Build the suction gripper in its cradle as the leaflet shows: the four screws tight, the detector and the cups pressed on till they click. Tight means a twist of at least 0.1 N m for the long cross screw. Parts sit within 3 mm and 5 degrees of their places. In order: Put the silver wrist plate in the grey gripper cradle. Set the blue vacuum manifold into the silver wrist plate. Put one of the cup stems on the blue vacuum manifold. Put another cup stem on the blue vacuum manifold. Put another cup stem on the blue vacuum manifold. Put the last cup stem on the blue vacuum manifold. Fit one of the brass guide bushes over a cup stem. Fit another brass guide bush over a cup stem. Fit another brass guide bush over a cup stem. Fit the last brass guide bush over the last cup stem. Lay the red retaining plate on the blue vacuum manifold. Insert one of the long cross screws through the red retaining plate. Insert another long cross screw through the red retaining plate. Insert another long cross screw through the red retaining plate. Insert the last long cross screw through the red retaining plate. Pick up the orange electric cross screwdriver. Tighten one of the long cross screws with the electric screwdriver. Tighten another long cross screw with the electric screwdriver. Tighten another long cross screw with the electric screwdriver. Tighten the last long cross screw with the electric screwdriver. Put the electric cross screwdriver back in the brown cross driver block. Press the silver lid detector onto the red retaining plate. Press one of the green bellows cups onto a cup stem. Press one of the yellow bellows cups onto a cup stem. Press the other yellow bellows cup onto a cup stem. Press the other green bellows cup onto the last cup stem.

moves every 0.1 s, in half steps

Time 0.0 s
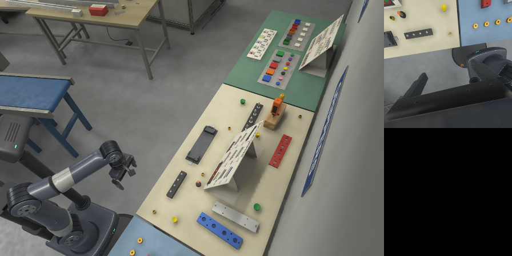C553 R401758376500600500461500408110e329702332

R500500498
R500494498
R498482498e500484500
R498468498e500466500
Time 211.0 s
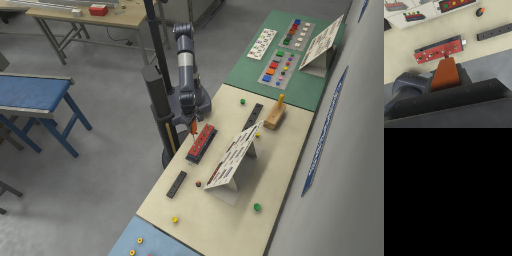C553 R474776454502600500448501415042e474676528

R497526494
R502516500
R502506500
R500500502
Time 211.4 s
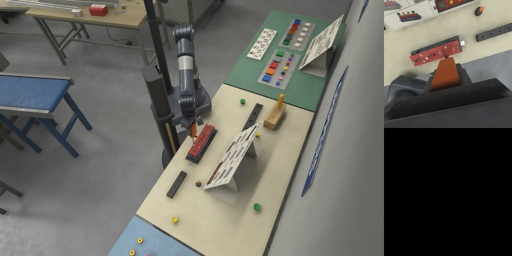C553 R474780453501600499447500415042e474677525

hold
hold
hold
R502502500
R506506499
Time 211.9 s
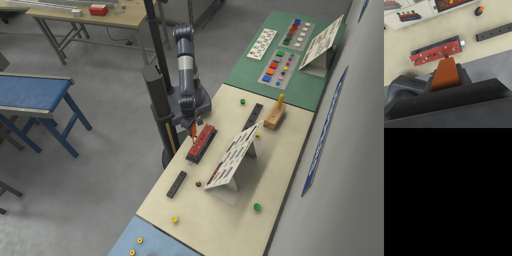C553 R474780453501600499447500415042e474677525

R506508499
R502508502
R500508502
R500508502
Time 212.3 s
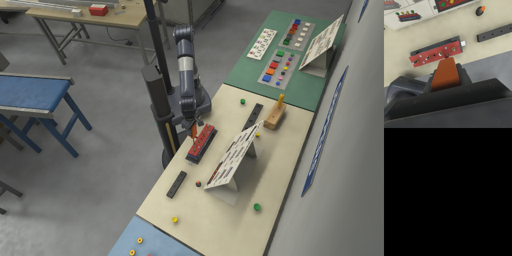C553 R474782453501600499447500415042e474677524

R502510500
R502508500
hold
R500506502
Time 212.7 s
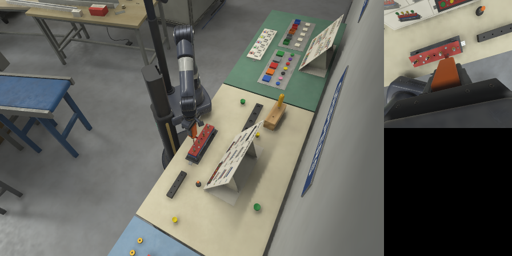C553 R474782453501600500447500415042e474677523

hold
hold
R502506500500502500500
hold
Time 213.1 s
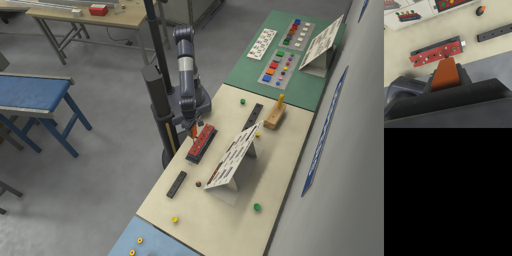C553 R474782453501600499447500415042e474677523

hold
R500506502
hold
R502508502
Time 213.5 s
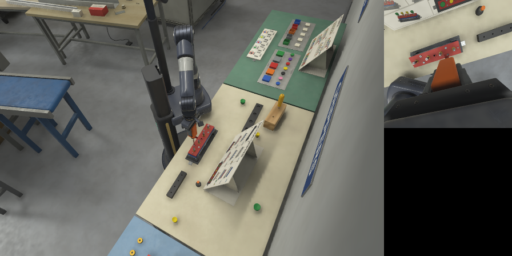C553 R474782453501600499446500416042e474677523

hold
R502506502
hold
R500506500500502500500
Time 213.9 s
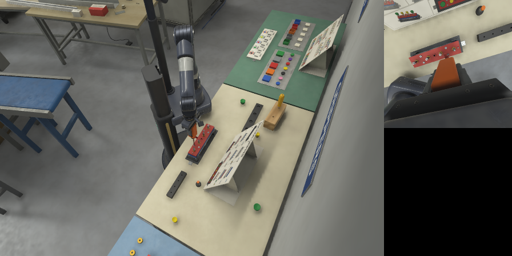C553 R474782453501600499446500416042e474677523

hold
hold
R500506502
hold
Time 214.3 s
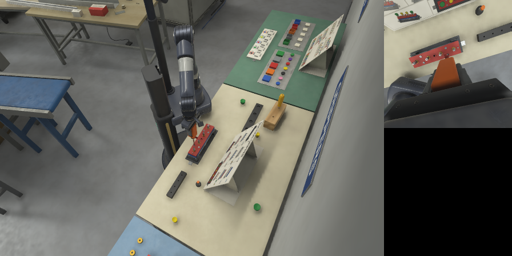C553 R474782453501600499446500416042e474677523

R502508502500502500500
hold
hold
hold
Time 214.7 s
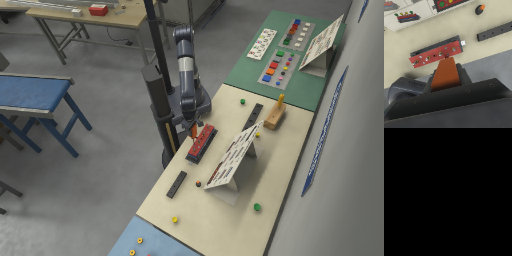C553 R474782453501600500445500416042e474677523

R500506502
hold
hold
hold
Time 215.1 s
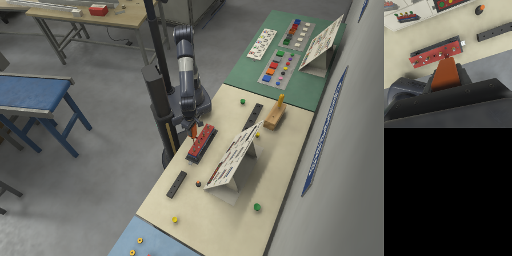C553 R474783453501600499445500416042e474677523

R502506502
R502506500500502500500
hold
R500506500
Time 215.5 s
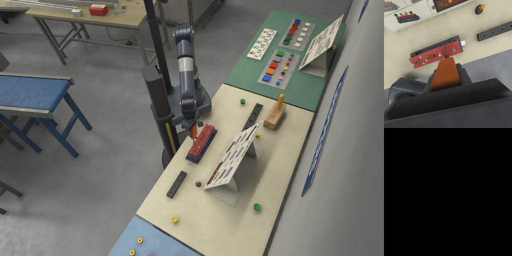C553 R474783453501600499444500417042e474677523

hold
hold
R502506502
hold
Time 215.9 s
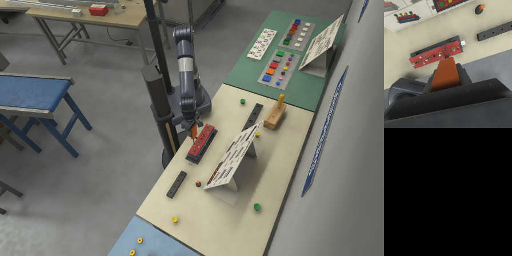C553 R474783453501600499444500417042e474677523

hold
R500506500
R500506500500502500500
hold
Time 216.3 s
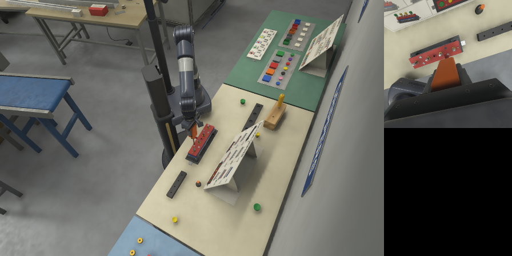C553 R474783453501600499444500417042e474677523

R502508502500502500500
hold
R502506500
R502498500500500500500
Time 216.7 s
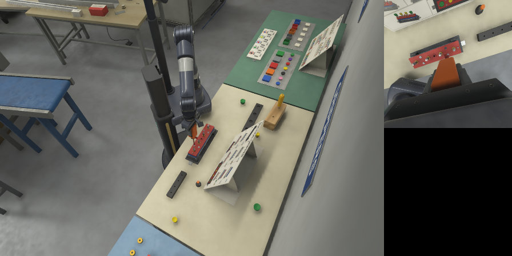C553 R474783453501600499445500416042e474677523

hold
hold
hold
hold
R500498500500498500500
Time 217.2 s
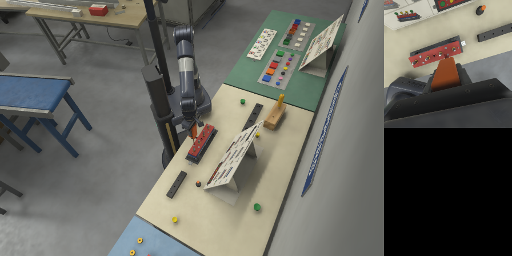C553 R474783453501600499446500416042e474677523

R500496500500490500500
R500486502
R502474500
R511466495500502500500
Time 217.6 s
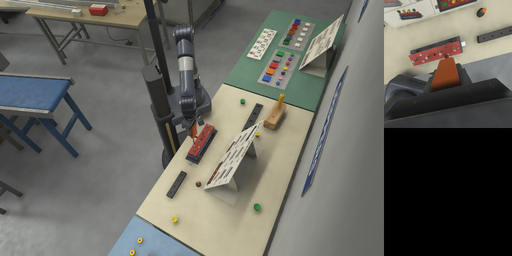C553 R474781453501600500450500413042e474677524

R523464487500504500500
R532480480498504500500
R534498480500504500500
R523512487
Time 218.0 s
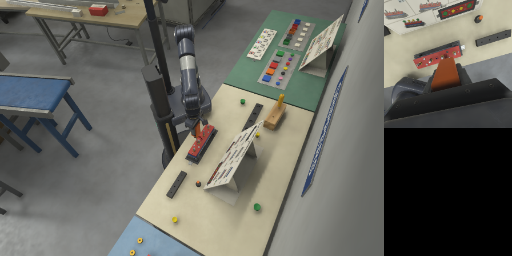C553 R480776449501600499447500415042e475677523

R508518497
R500514500
R500506502
R500500502
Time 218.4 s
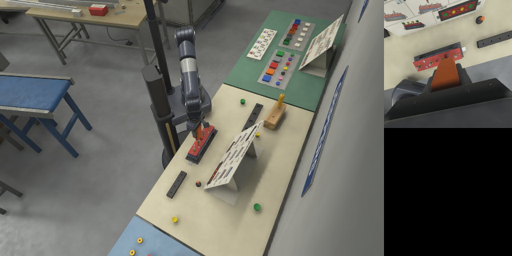C553 R481779449501600500447500415042e476678521

hold
hold
R500500502
R502506502
R502510502
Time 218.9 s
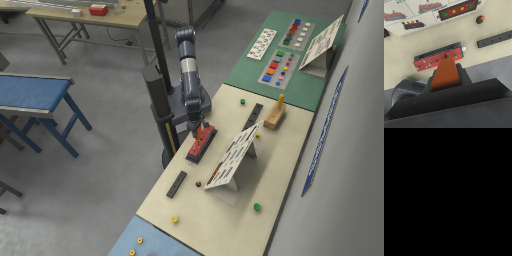C553 R481780449501600500447500415042e476678520

R502508502
R500506502
R500506500500502500500
R500508500
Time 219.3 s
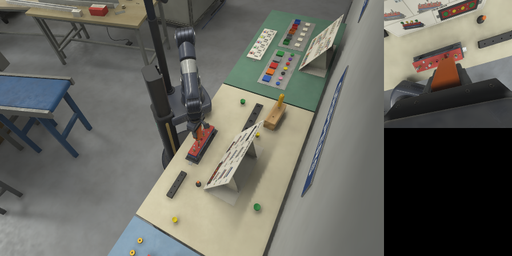C553 R481782449501600500447500415042e476678519

hold
hold
hold
R500506502
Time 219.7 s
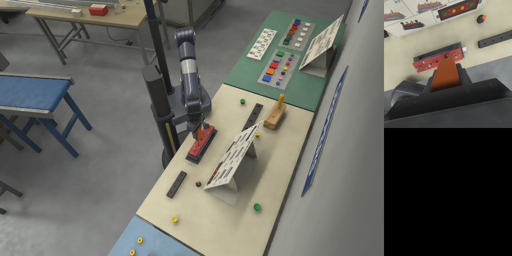C553 R481782449501600500447500415042e476678519

hold
hold
R500506502500502500500
hold
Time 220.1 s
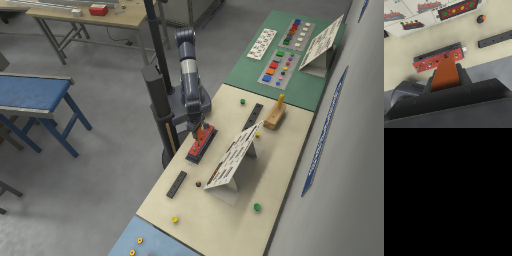C553 R481782449501600499446500416042e476678519

hold
hold
hold
hold
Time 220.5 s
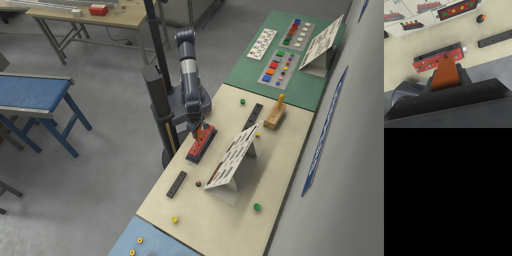C553 R481782449501600499446500416042e476678519

R502506500
hold
hold
R500506502
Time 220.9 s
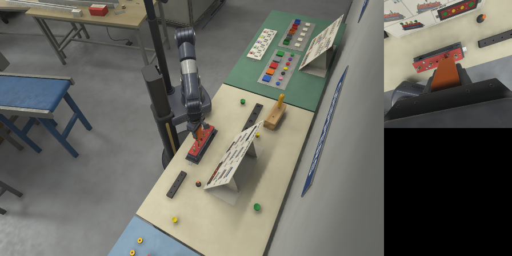C553 R481782449501600500446500416042e476678519

R500506502498502500500
hold
hold
R500506500500500500500
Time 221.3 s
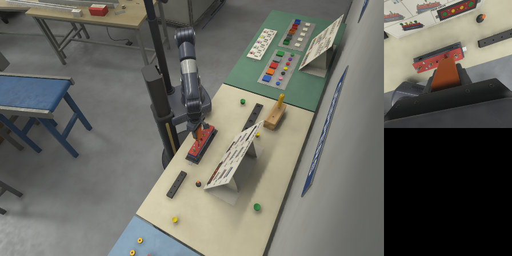C553 R481782449501600499445500416042e476678519

hold
hold
hold
R502508500
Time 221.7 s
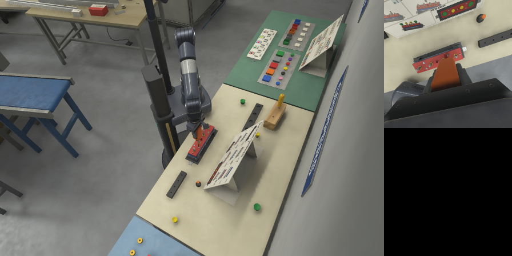C553 R481783449501600499445500416042e476678519

R502506500500502500500
hold
hold
R500506502
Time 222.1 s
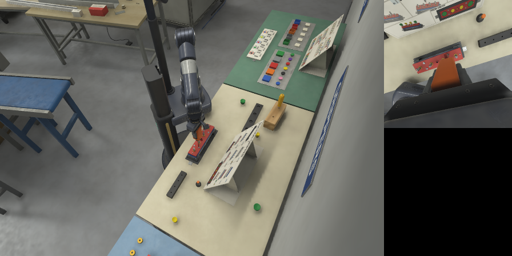C553 R481783449501600500444500417042e476678519

hold
hold
hold
R502506500
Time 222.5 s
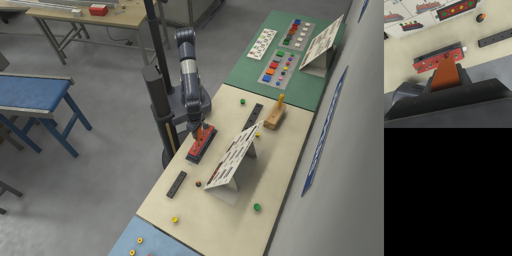C553 R481783449501600499444500417042e476678519

hold
R500508500500502500500
R500506502
hold
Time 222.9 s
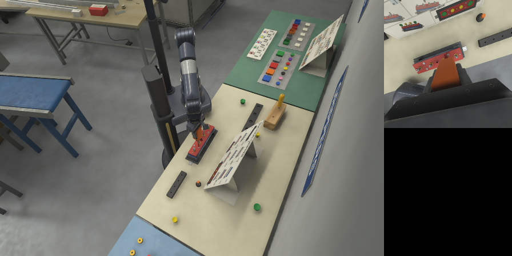C553 R481783449501600499444500417042e476678519

hold
hold
R502506500
hold
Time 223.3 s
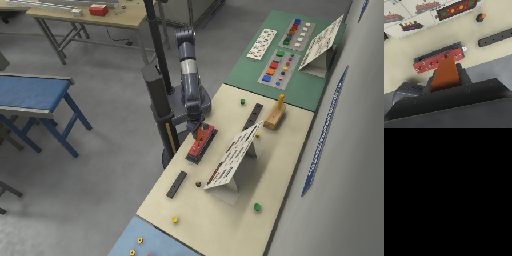C553 R481783449501600499444500417042e476678519

hold
hold
hold
R502498500500500500500
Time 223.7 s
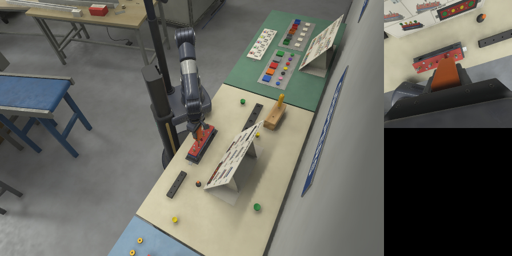C553 R481783449501600500445500416042e476678519

R502498500500502500500
hold
hold
hold
R500498500500496500500
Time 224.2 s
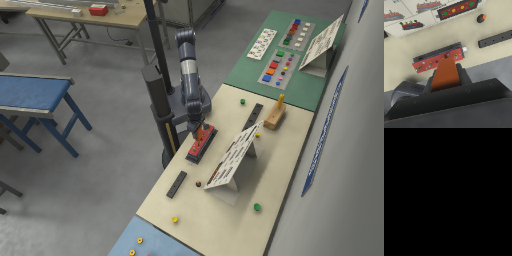C553 R481783449501600500446500416042e476678519

R500496500500490500500
R500486502498492500500
R504474504498496500500
R523464509
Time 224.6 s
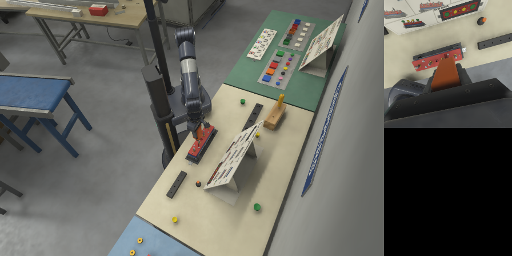C553 R481780449501600499450500413042e476678521

R546462517
R574464528500502500500
R591472536
R601478541500502500500
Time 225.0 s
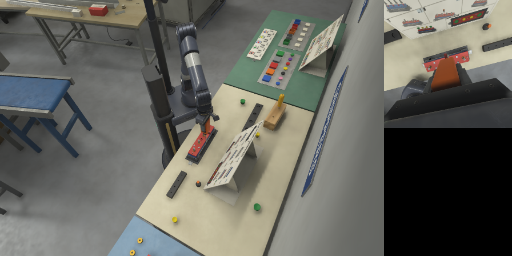C553 R496773454501600499449499414042e477677527

R603484541502504500500
R605488540502504498500
R605490540
R605490540500502498500
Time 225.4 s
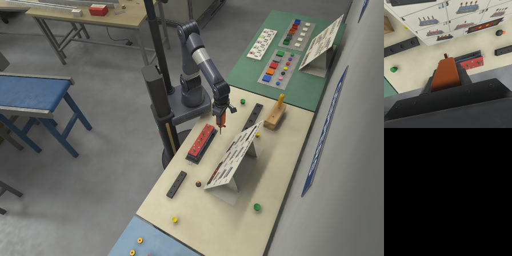C553 R518771463501600499448500415042e480676530

R607492542500504500500
R605494542
R605496540502502498500
R605496538502504498500
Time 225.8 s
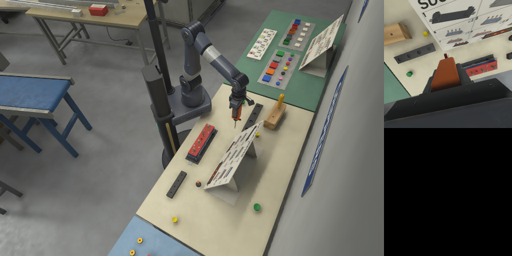C553 R540769472501600499446500416042e487677527

R605498538
R605500540500504498500
R605500540
R603502541500502498500
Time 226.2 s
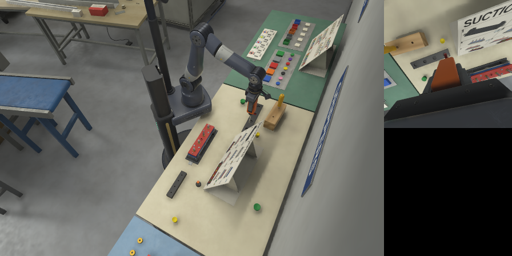C553 R563769480501600499444500417042e498680524

R605504540500502500500
R605506538500504500500
R603508539
R599512537502502498500
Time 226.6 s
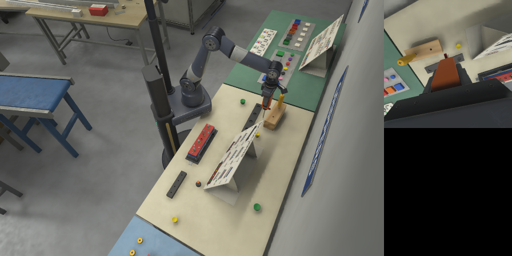C553 R585771489500600499442500419042e512686523

R590516534502502498500
R574520528
R555522522500502498500
R529524511
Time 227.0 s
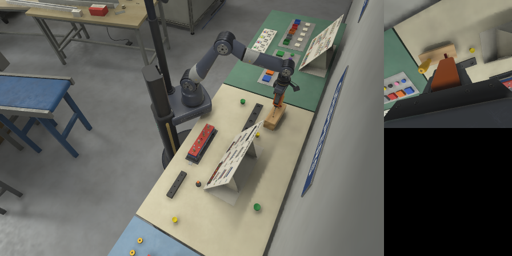C553 R602775495501600500441500420042e525693522

R508524503
R498516500500500500500
R496508500
R498502500
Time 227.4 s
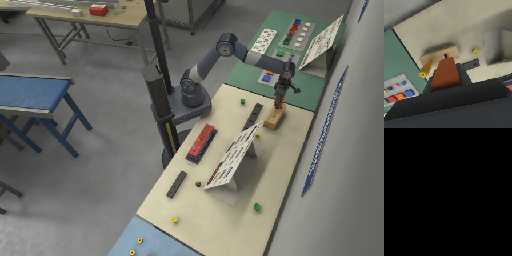C553 R603779496501600500441500420042e527695522

hold
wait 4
R496496500
hold
R496496500
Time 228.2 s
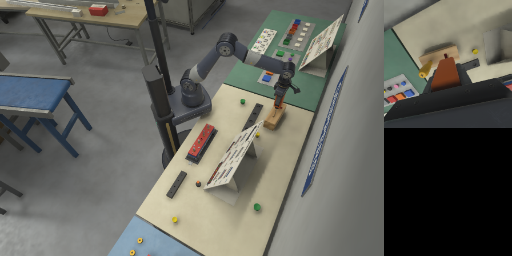C553 R603779496501600500441500420042e527695522

hold
hold
R495500507500498500500
R492502515500496500500
R491508513
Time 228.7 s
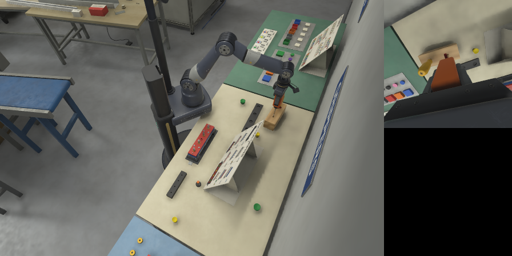C553 R602780498501600500442500419042e526694523

R496514504
R498532500
R498544500
R498550500
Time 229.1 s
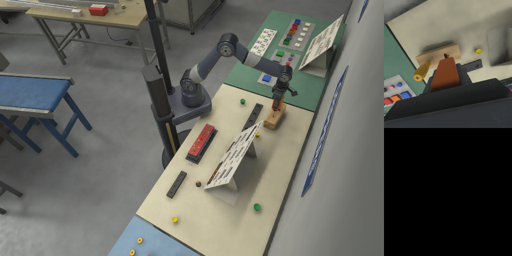C553 R602789498501600500442500419042e528695522

R498548500
R498538498
R498528500
R498516500
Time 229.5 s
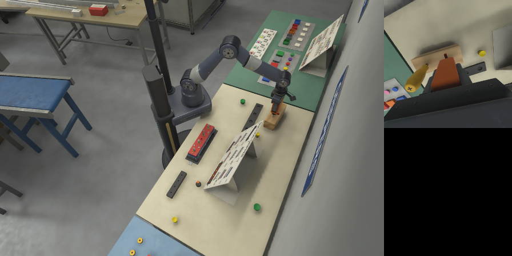C553 R602797498501600500442501419042e531698521

R498508500
hold
hold
hold
R498498500500500500514
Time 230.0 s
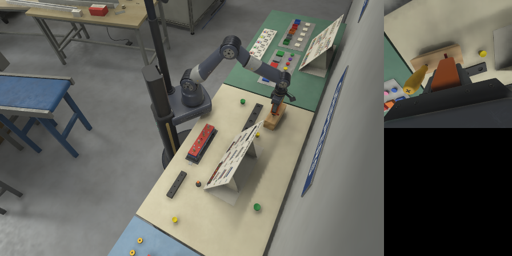C553 R602798498501600500442500419042e532699521

R498498500500500500511
hold
hold
R498490500
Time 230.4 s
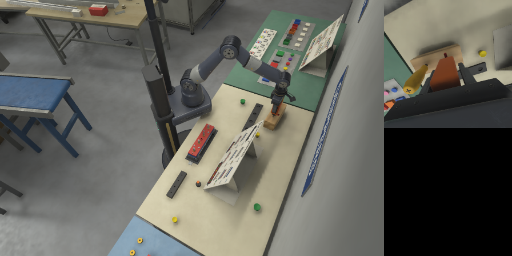C553 R602798498501600500442500419053e532699521

R498474500
R498456500
R498444500
R498434500
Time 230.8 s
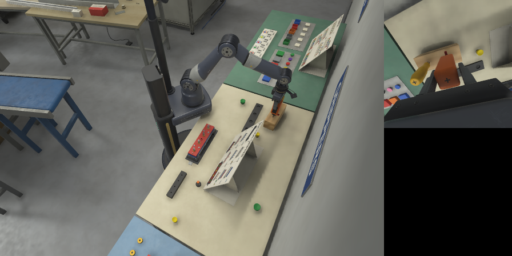C553 R602789498501600500442500419053e529696522

R498426500
R487430491500500500488
R467442476
R445460458
